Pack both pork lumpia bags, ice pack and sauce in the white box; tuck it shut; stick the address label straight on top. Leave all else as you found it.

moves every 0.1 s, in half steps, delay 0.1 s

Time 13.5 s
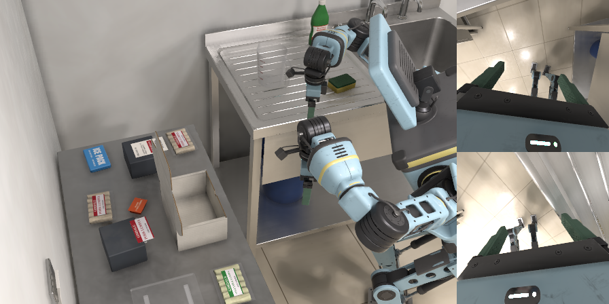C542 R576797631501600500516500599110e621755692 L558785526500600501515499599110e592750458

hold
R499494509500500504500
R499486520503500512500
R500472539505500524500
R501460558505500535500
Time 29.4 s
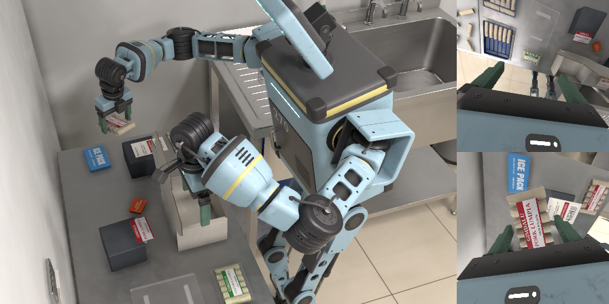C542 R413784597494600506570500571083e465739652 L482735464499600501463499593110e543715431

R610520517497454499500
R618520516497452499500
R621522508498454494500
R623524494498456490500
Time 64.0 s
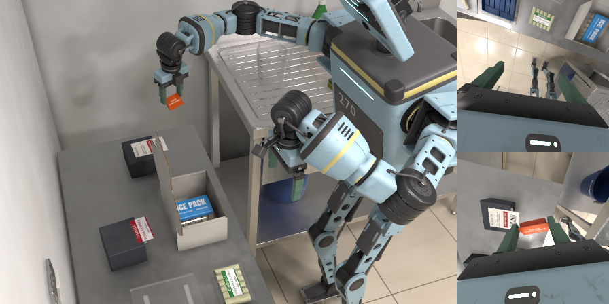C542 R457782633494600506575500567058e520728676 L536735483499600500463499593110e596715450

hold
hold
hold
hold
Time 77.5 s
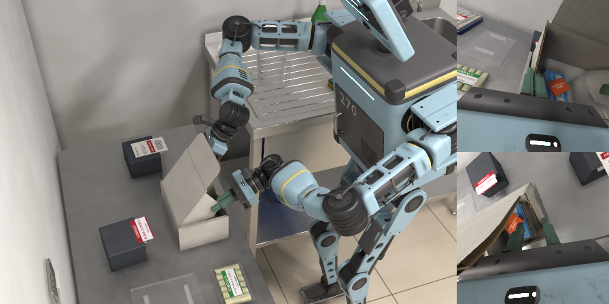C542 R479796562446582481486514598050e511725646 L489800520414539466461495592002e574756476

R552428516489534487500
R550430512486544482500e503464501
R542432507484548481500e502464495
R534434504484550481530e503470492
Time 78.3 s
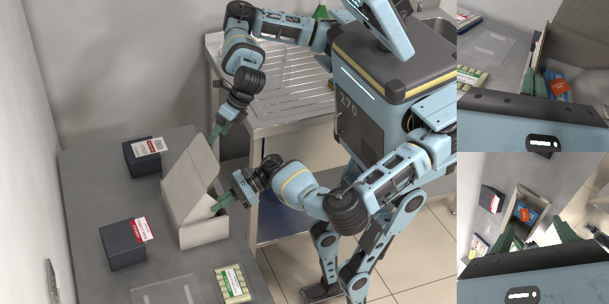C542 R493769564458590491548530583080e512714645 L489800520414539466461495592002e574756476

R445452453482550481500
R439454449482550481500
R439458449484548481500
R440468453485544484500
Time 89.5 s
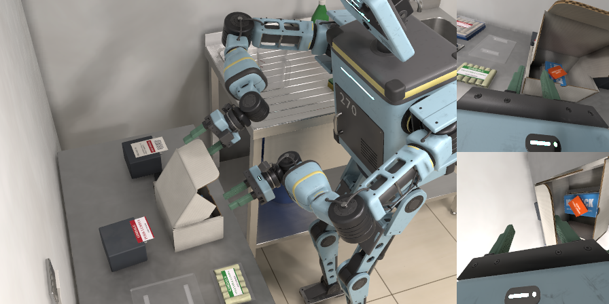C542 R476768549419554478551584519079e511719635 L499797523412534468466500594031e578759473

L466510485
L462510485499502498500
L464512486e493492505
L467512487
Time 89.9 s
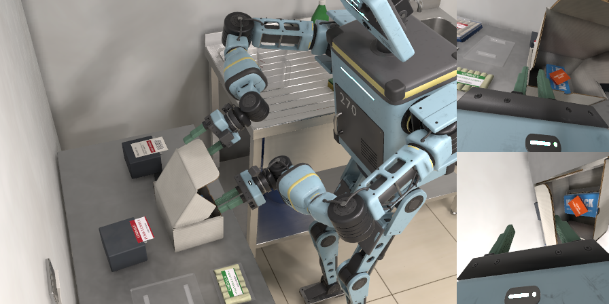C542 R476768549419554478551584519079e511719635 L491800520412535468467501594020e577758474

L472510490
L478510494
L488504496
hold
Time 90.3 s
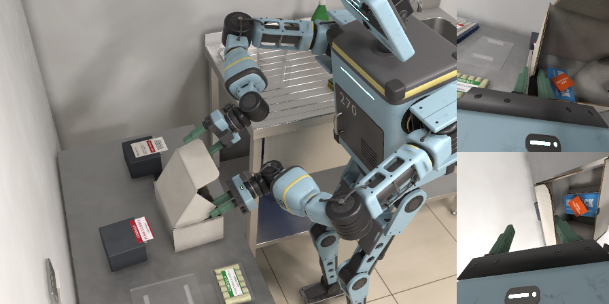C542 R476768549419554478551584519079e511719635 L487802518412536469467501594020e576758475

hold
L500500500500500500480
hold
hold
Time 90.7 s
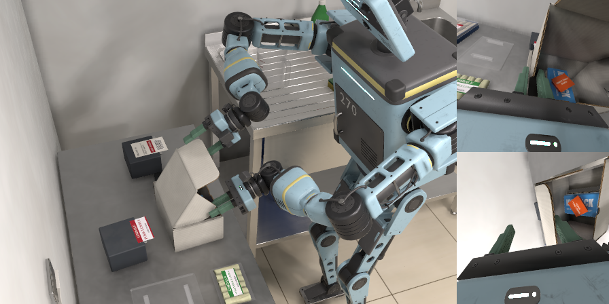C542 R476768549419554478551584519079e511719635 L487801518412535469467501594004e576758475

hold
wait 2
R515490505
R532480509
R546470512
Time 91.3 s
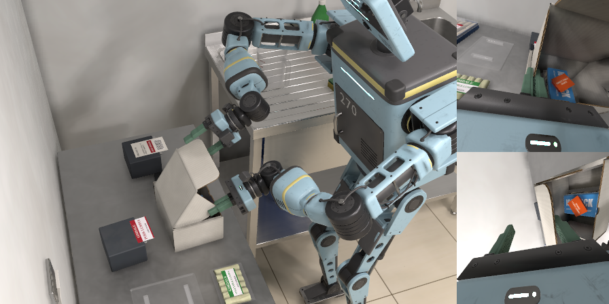C542 R477767549419554478551584519079e511718635 L487801518412535469467501594002e576758475

R545466515500500496500
R511470506506498478500
R474478495514498458500
R452488487516496448500
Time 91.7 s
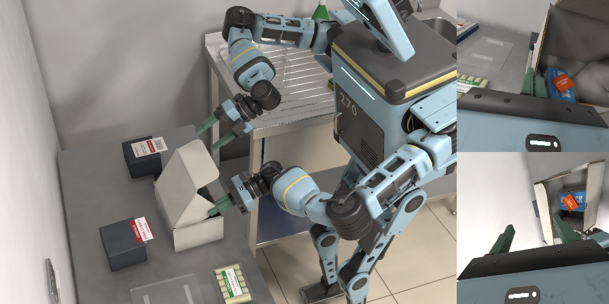C542 R483760551426564479560577522079e512713637 L487801518412535469467501594002e576758475

R448498482515496447500
R455516484514496447500
R466534484512494450500
R474546489512496459500
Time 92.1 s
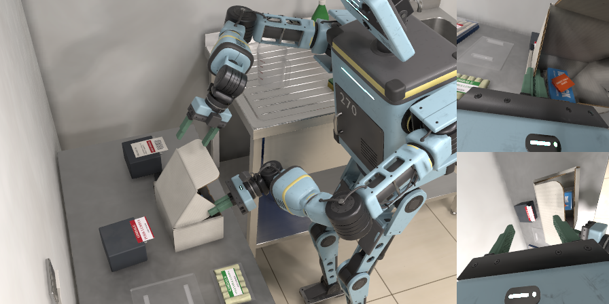C542 R474760548453587486582549529079e512713632 L487801518412535469467501594002e576758475

R483548494508498467500
R496548500506498478500
R505548502504500490493
R505548502504500494500 L500500500
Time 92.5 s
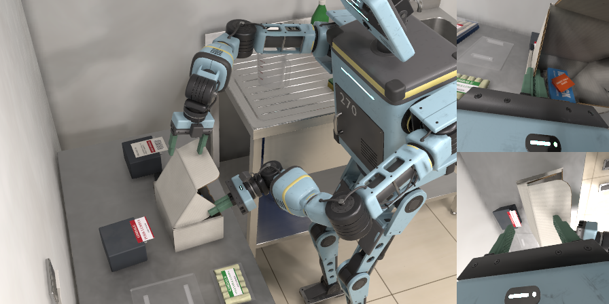C542 R470772547478597491591523534079e512720622 L487801518412535469467501594002e576758475

R503550501503500492487
R501548502504500488500
R500546500505500485497
R495538498506500483500
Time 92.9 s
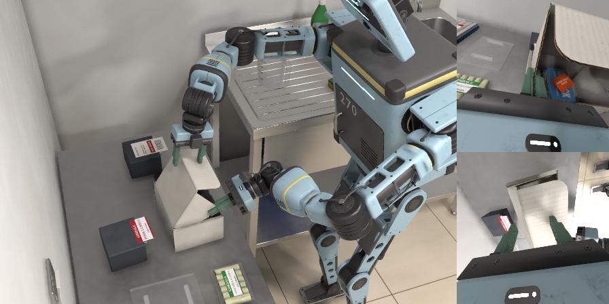C542 R471782547486599494593515535062e512726618 L487802518412535469467501594002e576758475

R490530497508500482500
R492518497504500488500
hold
hold
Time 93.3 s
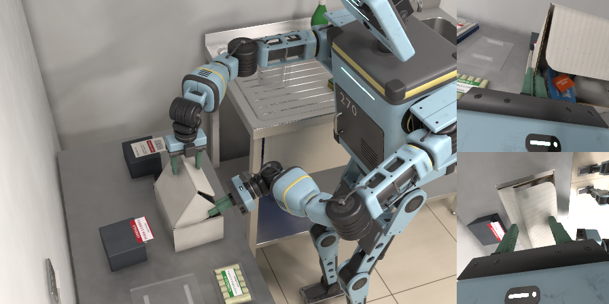C542 R470787547497600498594504535062e514728612 L487802518412535469467501594002e576758475

R498502501501500502500
hold
hold
L500500500500500500513
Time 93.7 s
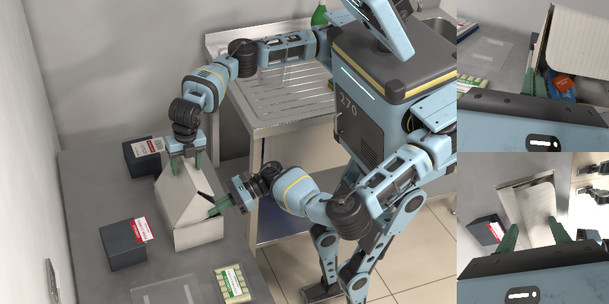C542 R470787547497600499594503535062e514728611 L487801518412535469467501594002e576758475

hold
hold
hold
L503500501
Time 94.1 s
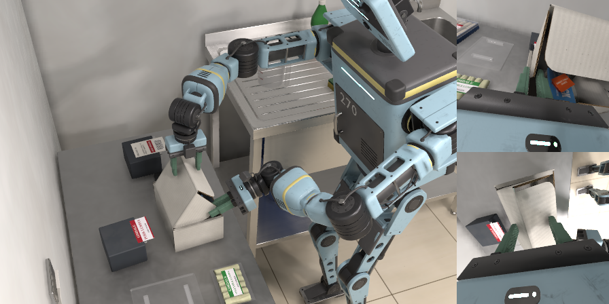C542 R470787547497600499594503535062e514729611 L487801518412535469467501594015e576758475

L516494507
R498500501499500503489 L534486510
R498506501494500513500 L557472508e512488476
R500512500492500524492 L573460499501500497540e519478462
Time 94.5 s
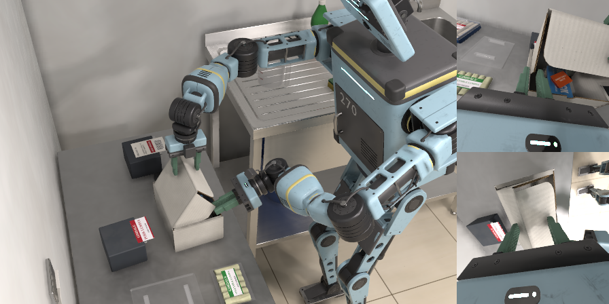C542 R470787547493600497593508535052e513728614 L494798520412535469467501594015e578757472

R503518501490500530500 L573450471502500495540e532470446
R505520502487500533497 L561448443503498492540e544462433
R508522503487500533500 L540462426508496482540e550456435
R508524503487500533500 L521478423512494471540e547452445
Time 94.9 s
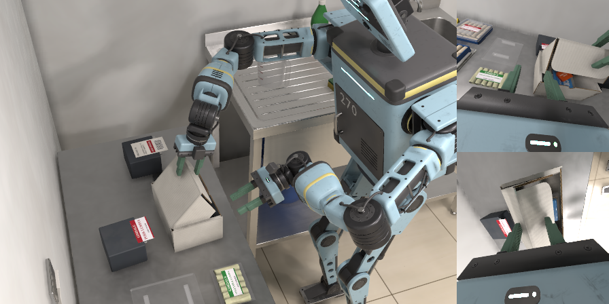C542 R471791547470595489589532533047e511729626 L508788510415543469466501594062e587750459

R509526505487500531500 L510486427515494466540e541452456
R513530506488500530500 L505496431514494464533e534458465
R510526504490500528500e499508520 L501496433514492464500e528460472
R507520502491500521500 L503496432516492464500e525462477
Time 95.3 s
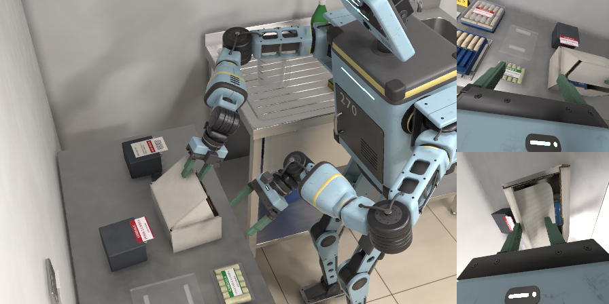C542 R474797548449584481579554530047e510731632 L509786495431566471462500592110e595740450

R504512500494500511500 L504494434516494466500
L505496436515494466500
L503496447512494471500
R497500499 L503496460510496477500
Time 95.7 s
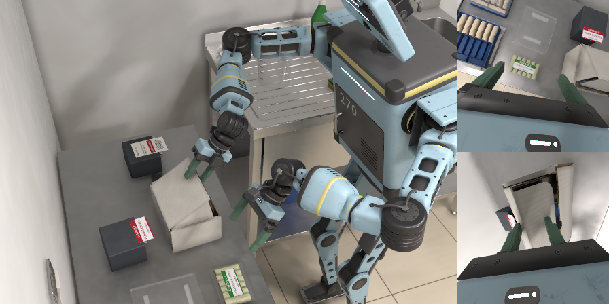C542 R475798549445581479576559528047e510731634 L510785481450584477458500591110e599734447

L503498480506498487500
hold
hold
L500500500
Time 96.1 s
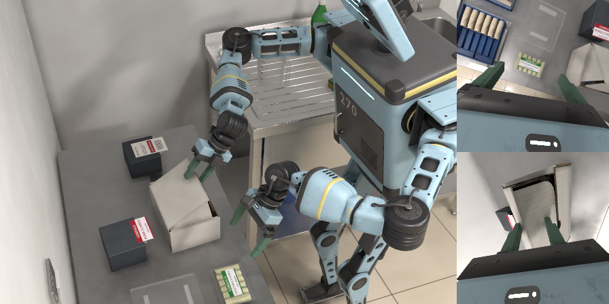C542 R475798548445581479576559529047e510731633 L510785479455587479457500590110e599733447

R498504501501500502500
R500512500497500510500
R503520501493500516514
R510526504497500508500
R516526507503498497525
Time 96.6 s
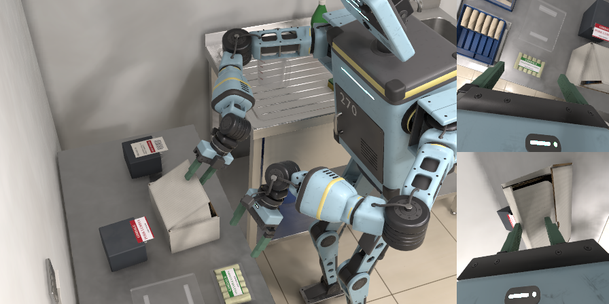C542 R475800549441577477572564527052e511734634 L510785478455587479457500590110e599733447

R523526510509498484500
R528528510511498474505
R525534509510498472500
R517536506508500477500
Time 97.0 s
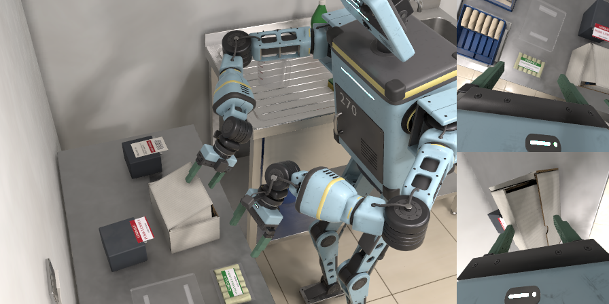C542 R480807551451585481579553532080e511735634 L510785478455587479457500590110e599733447

R510534504505500485500
R506528504503500492500
R503526503502500495500
R503522501
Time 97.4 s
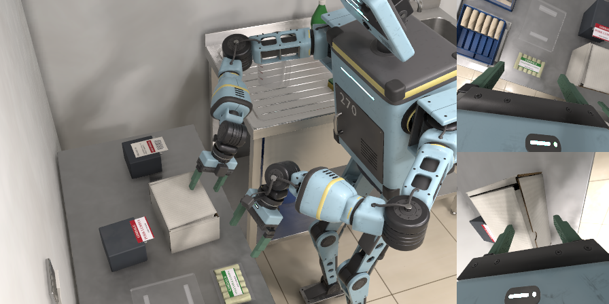C542 R483813552459590484584544533080e511738633 L510785478455587479457500590110e599733447

R500514500
R500506500
hold
hold
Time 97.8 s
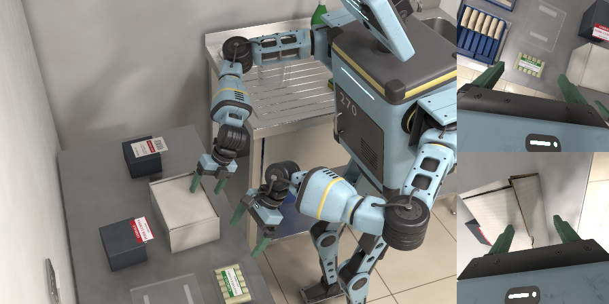C542 R483815552460590484584543533080e511739632 L510785479455587479457500590110e599733447

R500486500
R499466503
R490444517501500502500e496462523
R479440539500500504463e496458545
R464460568496500510500e501472573
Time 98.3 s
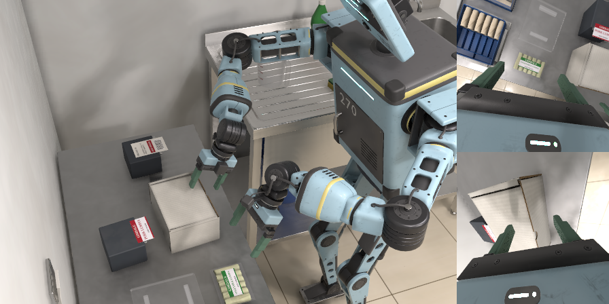C542 R482809553459590484584543534080e511735635 L510785478455587479457500590110e599733447

R453486594494502513500
R447498605494502513500
R446502603494500513500
R446502603493500516500
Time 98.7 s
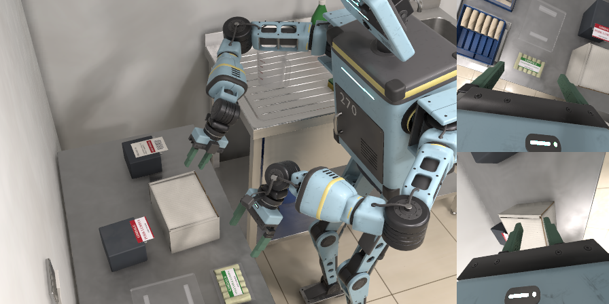C542 R473803572452586482580552531043e512732653 L510785479455587479457500590110e599733447

R447502605493502516500e531502589
R447502605495502515500e534500581
R448500602495500515500e537502576
R452502596495500515500e537504567
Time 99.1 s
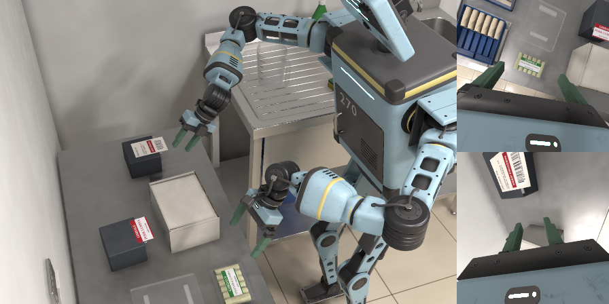C542 R460804597441578478573563528043e521732677 L510785479455587479457500590110e599733447

R456502584494502513500
R467498563496502510500
R479502540498500505500
R490500519
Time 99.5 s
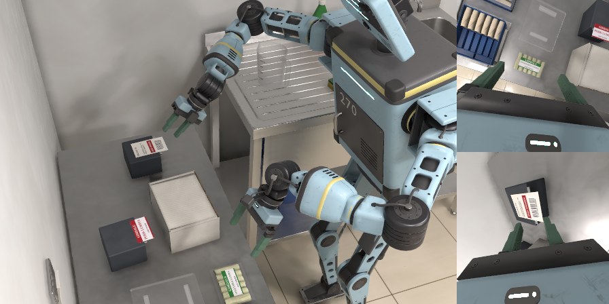C542 R452804613435572476567569525043e526733685 L510785479455587479457500590110e599733447

hold
hold
hold
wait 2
R499500498
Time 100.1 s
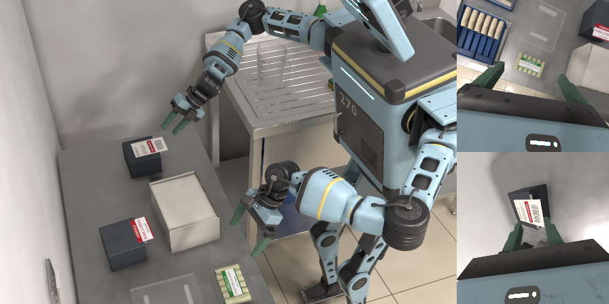C542 R451804615435572475567570525043e527733687 L510785479455587479457500590110e599733447

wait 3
R498512494
R493526492499502503500
R487534490
R481536490
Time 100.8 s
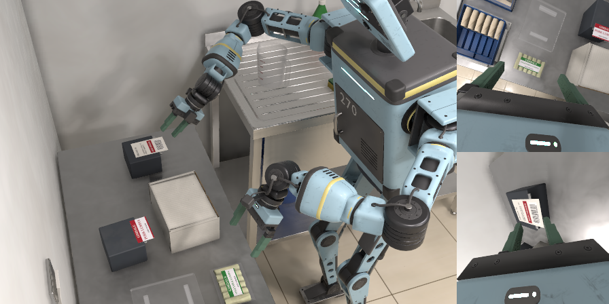C542 R450807614434571475566570525043e526735685 L510785479455587479457500590110e599733447

R476534488
R474532489
R477526490
R482518492
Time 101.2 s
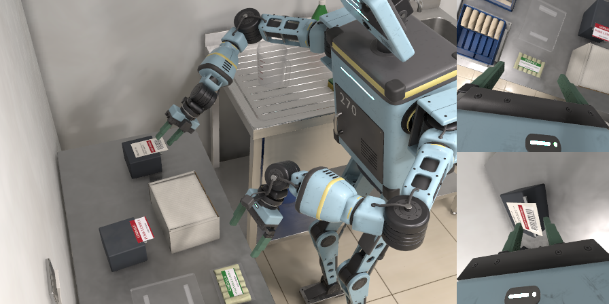C542 R445815612434571476566571525043e522740678 L510785479455587479457500590110e599733447

R490504497
R497490499500500500496e497490499
R500482500e499484503 L500500500
R501484502500500500494
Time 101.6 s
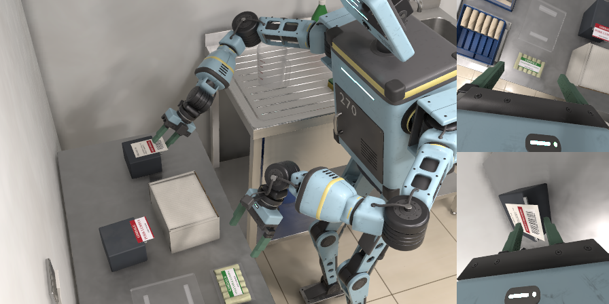C542 R443815611434571476566571525040e521740677 L510785479455587479457500590110e599733447

R501486502
R500488500
R499490498
hold
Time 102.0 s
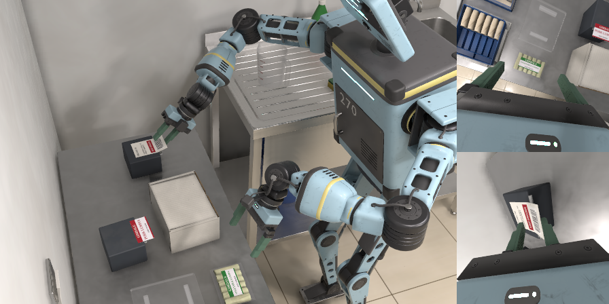C542 R443812611434571476566571525034e522738678 L510785478455587479457500590110e599733447

hold
R500502500500500500466
hold
hold
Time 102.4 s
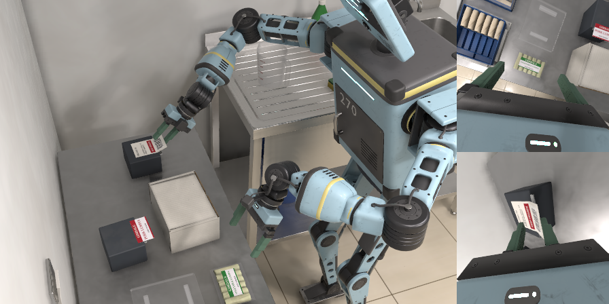C542 R443812611433571476566571524025e522737678 L510785478455587479457500590110e599733447

hold
hold
hold
hold
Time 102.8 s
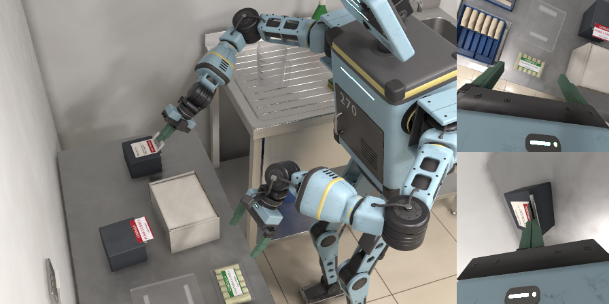C542 R443812611434571476566571525000e522737678 L510785479455587479457500590110e599733447

R500482500
R500462500
R503446501
R505436502
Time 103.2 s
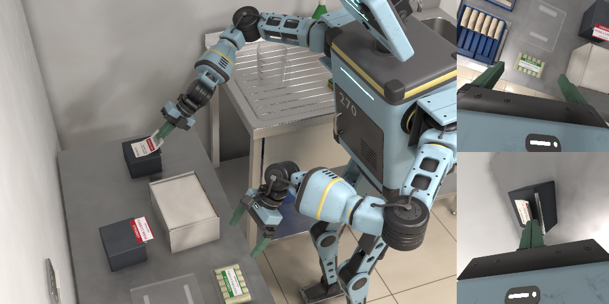C542 R443808611433571476566571525000e522736679 L510785478455587479457500590110e599733447

R506432500e508466514
R506436489e502466506
R514448460
R524464430
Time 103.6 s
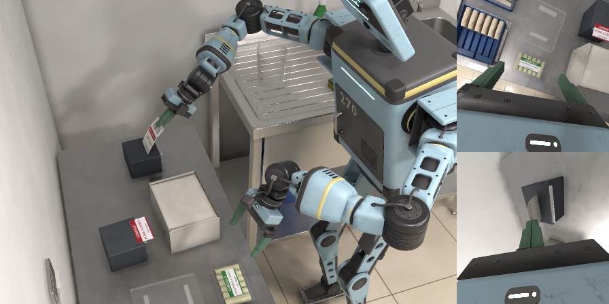C542 R444792609433570476566571524000e523728681 L510785479455587479457500590110e599734447

R530474407
R535486394500498500500e467494433
R536492389e468494424
R536488389e469494417
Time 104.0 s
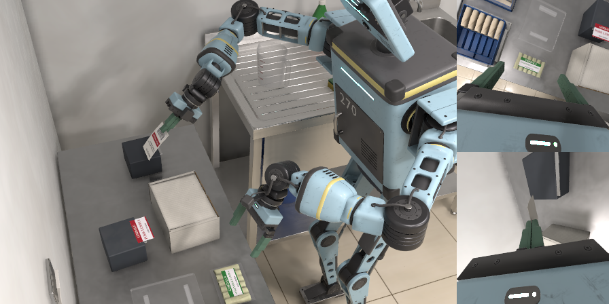C542 R450788591434571475566571525000e518727672 L510785478455587479457500590110e599733447

R538490388e472498414
R536490389500498500500e477498410
R536488389e483498408
R536488391e488498406
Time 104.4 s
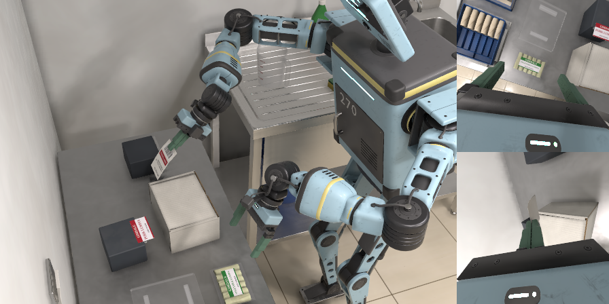C542 R459785564434571475566571526000e511726647 L510785478455587479457500590110e599733447

R535492398e494500408
R529490411e500498418
R521492434
R514496458500498500500
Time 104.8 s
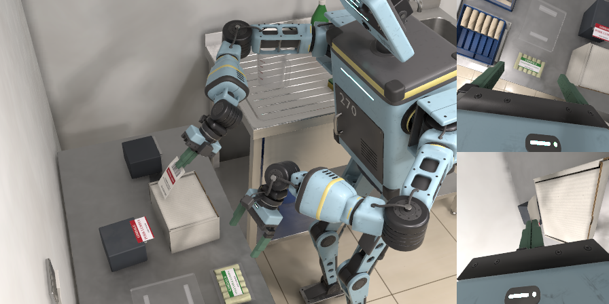C542 R466783543434571475566571526000e511726629 L510785478455587479457500590110e599733447

R507500480
R502500495
hold
hold
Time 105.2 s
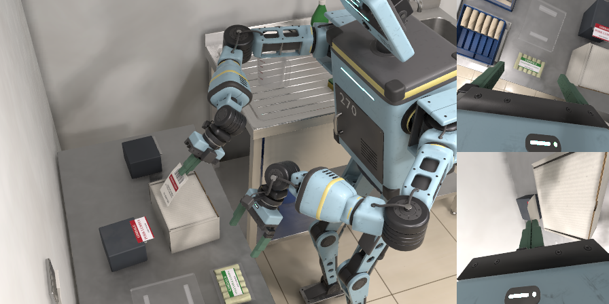C542 R467783539434571474566571526000e511726627 L510785479455587479457500590110e599733447

hold
hold
R500514500
R498530501
R500540500
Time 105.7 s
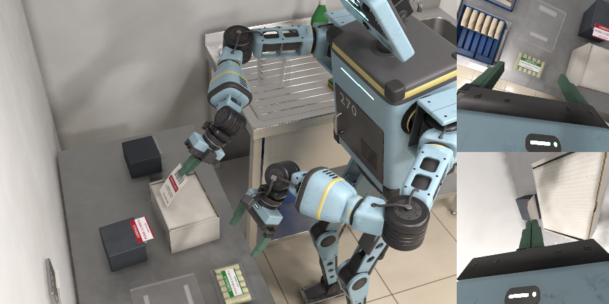C542 R467785539434571474566571526000e511727627 L510785478455587479457500590110e599733447

R503540501500502500500
R512534504
R520528507
R523524508
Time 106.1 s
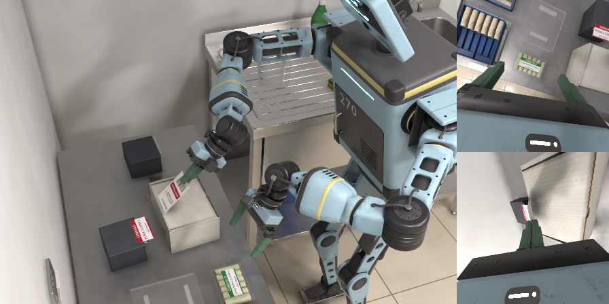C542 R469793539434571474566571526000e511732627 L510785478455587479457500590110e599733447

R521526509
R518530508
R516532507
R513534506
